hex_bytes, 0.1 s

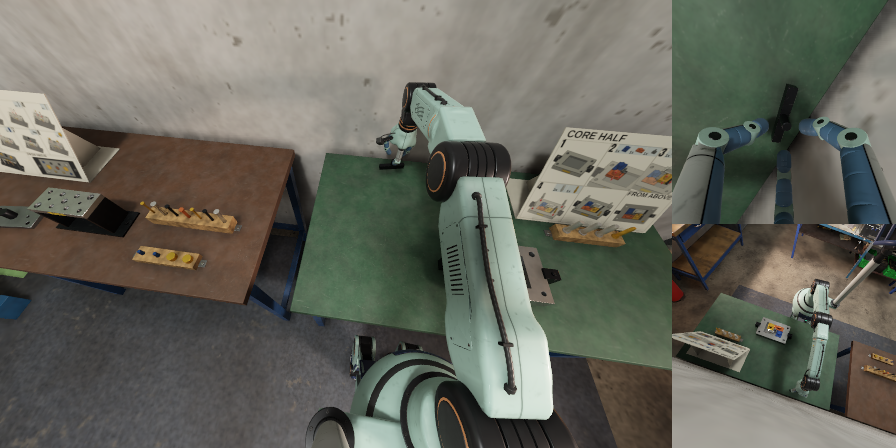R 227 612 648, 0 99 16, 17 -16 97, 41, tips 0 -29 147, 24 14 146, -25 14 146. Base. Camera 1506, 0 87 50, 100 0 0

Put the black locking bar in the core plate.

8047FD808800800800B73800800800800800800800800800800800800
